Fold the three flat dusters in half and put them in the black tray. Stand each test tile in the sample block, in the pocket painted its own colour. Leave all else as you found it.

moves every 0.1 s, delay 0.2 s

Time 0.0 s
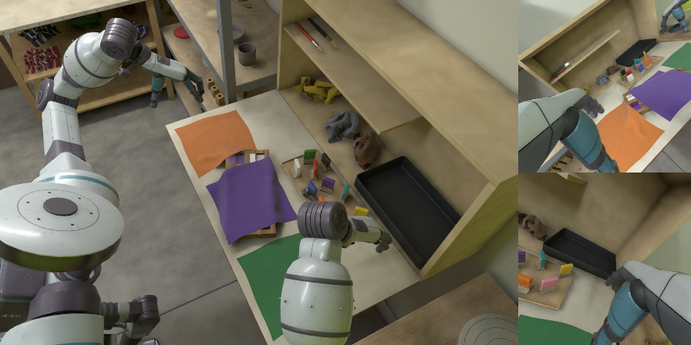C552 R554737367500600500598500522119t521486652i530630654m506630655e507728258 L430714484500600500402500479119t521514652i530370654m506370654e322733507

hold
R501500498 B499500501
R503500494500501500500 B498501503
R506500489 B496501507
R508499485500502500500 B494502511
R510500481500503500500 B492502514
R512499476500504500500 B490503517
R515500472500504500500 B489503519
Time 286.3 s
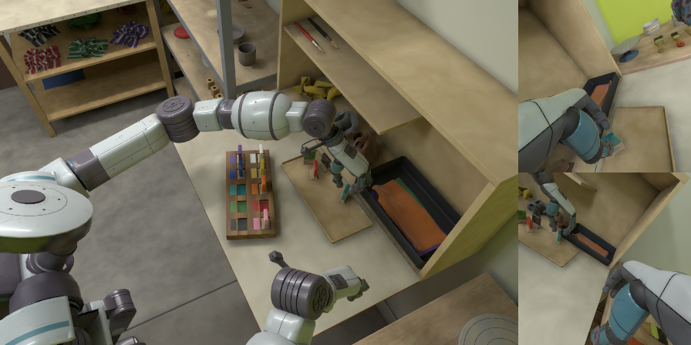C552 R536735334500600500591500542074t521510653i530605654m505606655e470716221 L562751427504600498411505546024t521464653i530420655m506420655e432724473

L500509501
hold
L500502500
hold
Lt500496500i500503500m500504500
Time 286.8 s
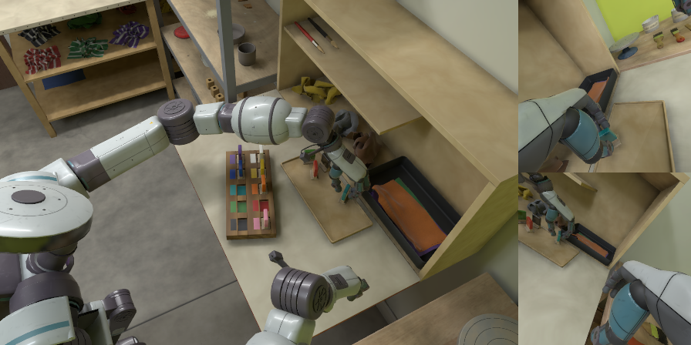C552 R536735334500600500591500542074t521510653i530605654m505606655e470716221 L562756427504600497411505546024t521464653i530420655m506420655e432727474

Lt500495500i500505500m500505500
Lt500495500m500505500
Lt500495500i500505500m500505500
Lt500496500i500505500m500505500
Lt500496500i500505500m500506500
Lt499500500m500501500
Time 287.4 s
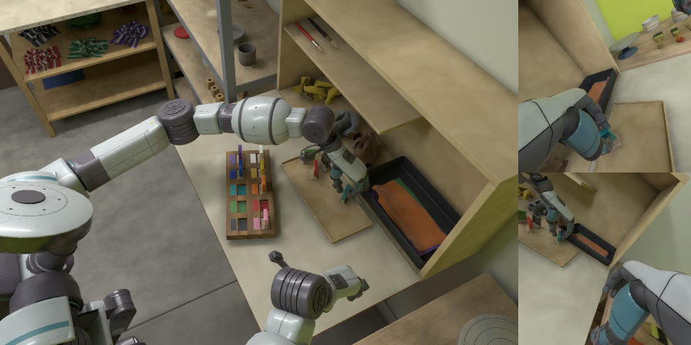C552 R536735334500600500591500542074t521510653i530605654m505606655e470716221 L562756427504600497411505546013t522459653i530425655m506425655e432727474

Lt500496499i500502499m500501499
Lt501491497i499504498m500502498
Lt501487496i499506497m500504498
hold
Li500508498
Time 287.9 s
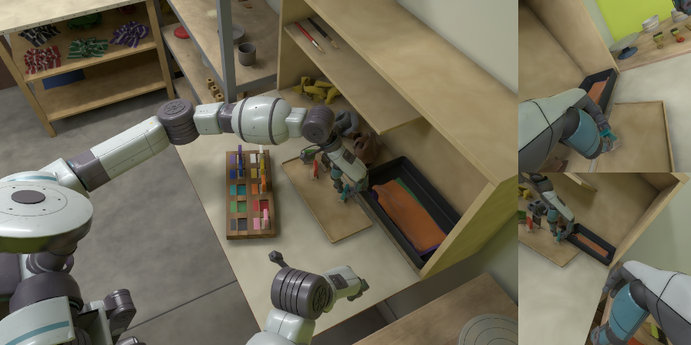C552 R536735334500600500591500542074t521510653i530605654m505606655e470716221 L562756426504600497411505546009t521457653i530428655m506428655e432727474

hold
hold
L500493500
L500485500
L500477500
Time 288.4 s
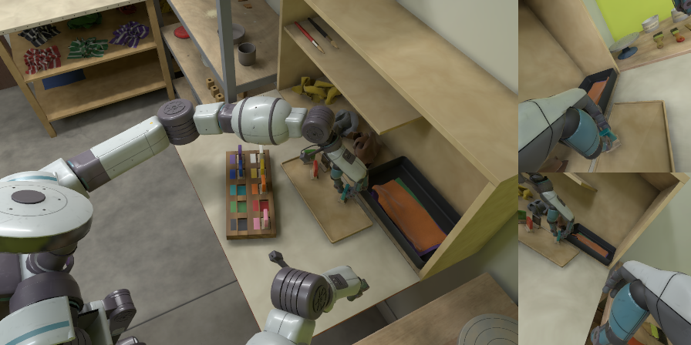C552 R536735334500600500591500542074t521510653i530605654m505606655e470716221 L562756427504600497411505546007t521456653i530429655m505428654e432727474

L499475500
L498472500e499483498
L496472500
L493474500
L490479500
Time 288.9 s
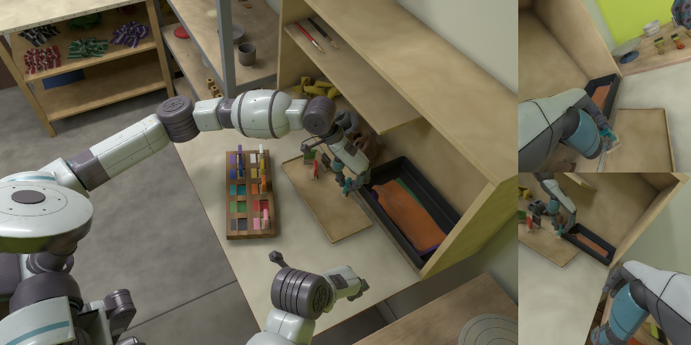C552 R536735334500600500591500542074t521510653i530605654m505606655e470715221 L562746427504600497411505546007t521456653i530429655m505428654e432722472

L486487501500497500500
L482493502500493500500
L474496502500491500500
L467496502500491500500e472493528
L459496503500492500500
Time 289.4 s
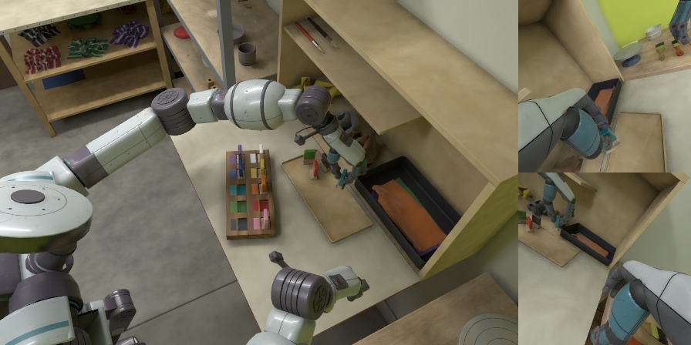C552 R536735334500600500591500542074t521510653i530605654m505606655e470715221 L556738427505600498409505542007t521456653i530429655m505428654e429717476

L454496503500492500500
L450497503499491500500
L448498503499491501500e462497529
L446498504499491501500e461494527
L445497504500492501500
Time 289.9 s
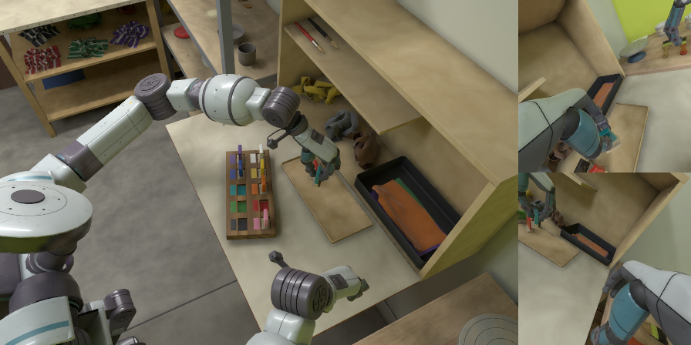C552 R536735334500600500591500542074t521510653i530605654m505606655e470715221 L536736428506600499404506528007t521456653i530429655m505428654e413716491

L444498503500492501500
L446498503500492501500
L449499503500491501500e465495517
L452498503500491501500e466493515
L457498503499491501500e470495512
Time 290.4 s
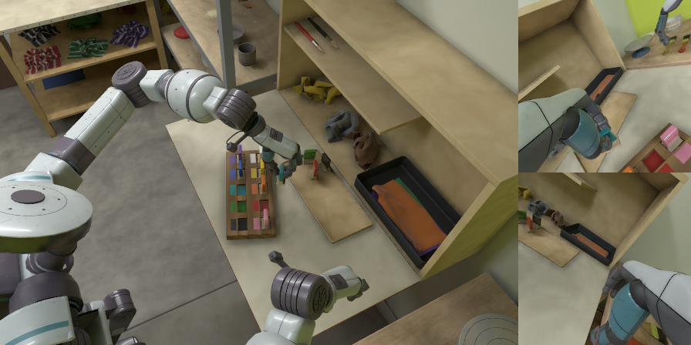C552 R536735334500600500591500542074t521510653i530605654m505606655e470716221 L508735430506600499401506513007t521456653i530429655m505428654e393714504

L463500503499491502500e477498509
L472499502500492501500e483494506
L478501501500492501500
L485503501500495501500
L489508500
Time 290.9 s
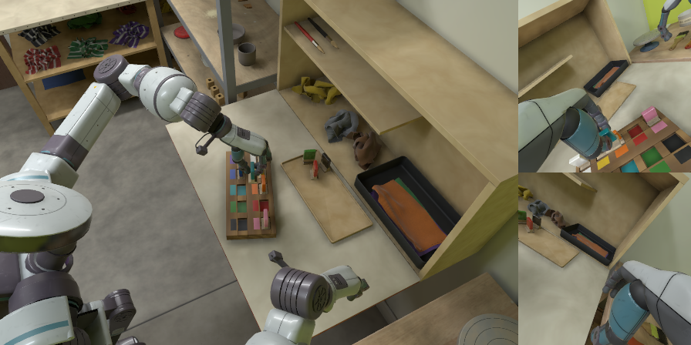C552 R536735334500600500591500542074t521510653i530605654m505606655e470715221 L488735432506600500400506498007t521456653i530429655m505428654e379712510

L492514501
L493519501
L494523501
L495523500
L495521500
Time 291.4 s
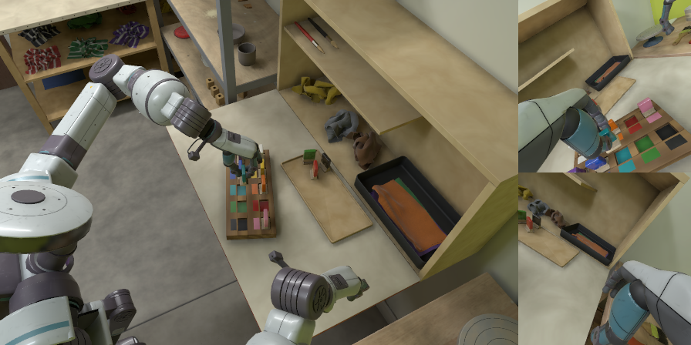C552 R536735334500600500591500542074t521510653i530605654m505606655e470716221 L482740432505600500400505493007t521456653i530429655m505428654e375714512

L496517500
L497510500
hold
hold
hold
